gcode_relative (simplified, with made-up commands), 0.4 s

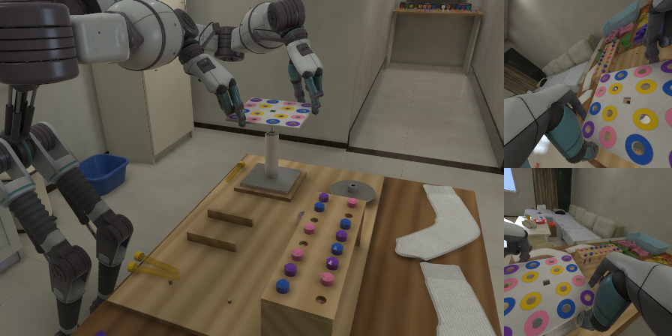R 635 88 233, 25 26 -93, 77 -64 3, 37, tips 20 19 153, 21 96 154, 9 56 78. L 773 253 233, 11 9 -99, -76 65 -3, 32, tips 20 -22 153, 21 -93 154, 8 -56 79. Base. Camera 1095 -751 571, -39 80 -45, 90 44 -1

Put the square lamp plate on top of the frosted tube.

T1 G91 G1 X-0.1 Y0.2 Z-35.8 A0.0 B0.0 C0.0 S21.3
T2 G91 G1 X-0.1 Y0.0 Z-36.2 A0.0 B0.0 C0.0 S17.1
T2 M100 (thumb) 1.2 0.0 0.0
T2 M100 (index) -1.3 -1.1 0.1
